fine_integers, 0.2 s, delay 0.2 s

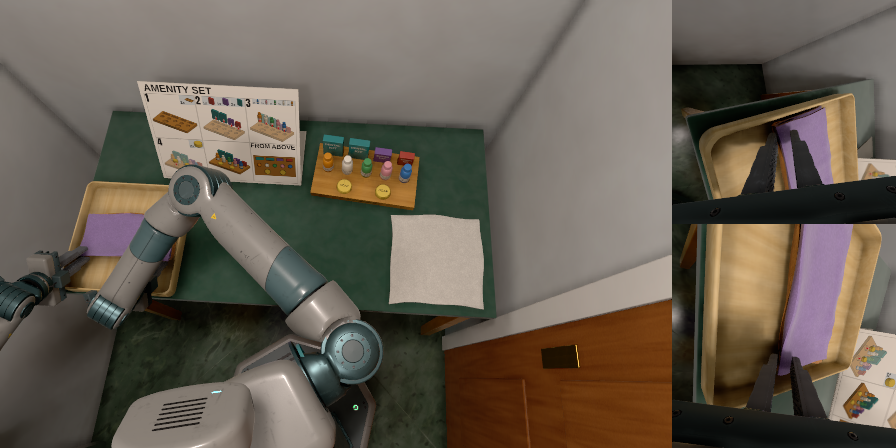R 554 73 41, 53 -35 -77, 64 -43 64, 20. L 676 256 41, 53 -36 -77, 64 -42 64, 20. Base. Camera 53 -192 1161, 29 -17 -94, -50 -86 0
55372,7264,4127,22038,11807,4251,2021,67579,25644,4133,21946,11837,4239,2024,0,0,0

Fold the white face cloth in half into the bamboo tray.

53009,8811,7092,22693,12068,3768,2021,65078,27011,7129,22636,12166,3960,2024,1,0,4
